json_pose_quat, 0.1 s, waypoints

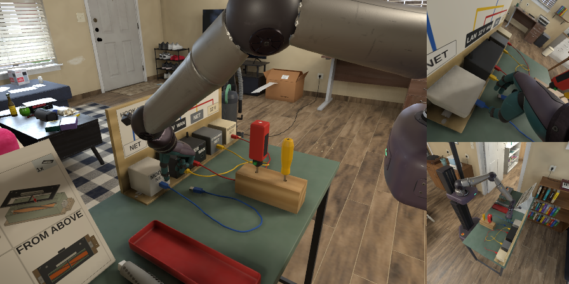R 653 81 839, 16 1 -99, 0 -100 -1, 40, tips 15 20 124, 24 75 125, 6 74 126, -10 39 63, -22 39 56. Base. Camera 159 582 1261, 52 -74 -43, -82 -57 -2
{"arm": {"position": [0.653, 0.081, 0.839], "rotation": [0.005, -0.997, -0.002, -0.081], "gripper": 0.040, "thumb": [0.015, 0.020, 0.124], "index": [0.024, 0.075, 0.125], "middle": [0.006, 0.074, 0.126], "ring": [-0.010, 0.039, 0.063], "little": [-0.022, 0.039, 0.056]}, "base": [0.000, 0.000, 0.000]}

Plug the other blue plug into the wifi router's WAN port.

{"arm": {"position": [0.612, 0.044, 0.831], "rotation": [0.009, -0.993, -0.081, -0.084], "gripper": 0.039, "thumb": [0.014, 0.019, 0.124], "index": [0.024, 0.073, 0.125], "middle": [0.005, 0.074, 0.125], "ring": [-0.010, 0.039, 0.065], "little": [-0.021, 0.039, 0.059]}}
